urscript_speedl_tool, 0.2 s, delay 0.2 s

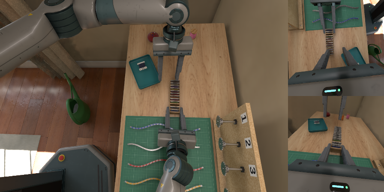R 80 688 192, 6 50 86, 100 0 -8, 43. L 56 611 312, -4 94 -34, -100 -5 -2, 56. Camera 710, -7 93 35, 100 7 0

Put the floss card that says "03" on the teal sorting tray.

speedl(in_tool([0.000, 0.000, 0.000, 0.00, 0.00, 0.00]), a=5) # right
rq_move(189) # right
speedl(in_tool([-0.021, -0.049, 0.091, -0.01, 0.36, 0.15]), a=5) # left
rq_move(153) # left
